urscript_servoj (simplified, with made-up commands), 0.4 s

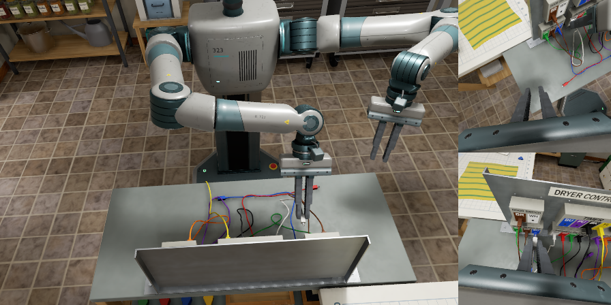R joints 103 -4 -99 86 71 -84 96, 668 152 173, 54 -4 -84, -5 -100 1, 11. L joints 126 73 -110 122 98 -81 28, 527 390 226, 29 -11 -95, -34 -94 0, 22. Torso joints 687. Base. Camera 1130 -25 1002, -64 -1 -77, 4 100 -5
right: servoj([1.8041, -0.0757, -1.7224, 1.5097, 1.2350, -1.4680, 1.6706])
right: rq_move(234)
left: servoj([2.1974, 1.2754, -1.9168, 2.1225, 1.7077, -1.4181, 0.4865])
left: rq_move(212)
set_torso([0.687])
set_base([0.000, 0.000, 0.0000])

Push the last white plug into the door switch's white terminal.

right: servoj([1.7907, -0.0861, -1.7397, 1.4194, 1.2143, -1.3907, 1.5785])
right: rq_move(255)
left: servoj([2.1978, 1.2760, -1.9165, 2.1235, 1.7082, -1.4181, 0.4868])
set_base([0.000, 0.000, 0.0002])
